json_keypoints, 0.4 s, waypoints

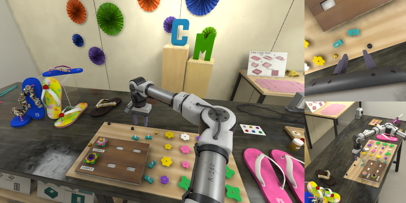R 761 277 70, 0 -1 -100, -1 100 -1, 46. Base. Camera 255 30 555, 80 29 -53, 34 -94 0
{"arm": {"points": [760.0, 278.3, 190.1, 760.9, 244.4, 70.4, 760.1, 310.1, 69.8]}, "base": [0.0, 0.0, 0.000]}

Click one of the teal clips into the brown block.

{"arm": {"points": [710.0, 284.5, 202.4, 711.0, 250.6, 82.7, 710.2, 316.4, 82.1]}, "base": [-0.4, -0.4, 0.000]}
